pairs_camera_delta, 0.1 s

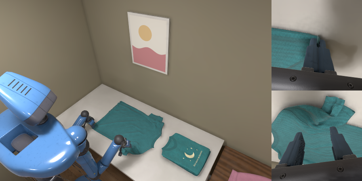R -73 471 1567, 22 48 85, -97 10 20, 50. L -434 370 1901, 18 66 73, -79 -34 51, 4. Base. Camera 2286, -8 -77 -64

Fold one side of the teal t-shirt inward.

R: position x=+0 y=+0 z=+0 | L: position x=-8 y=-5 z=+7 rotation rx=-0.1 ry=-1.2 rz=-1.0 grip=-4 | base forward=-7 left=+1 turn_left=-1.4
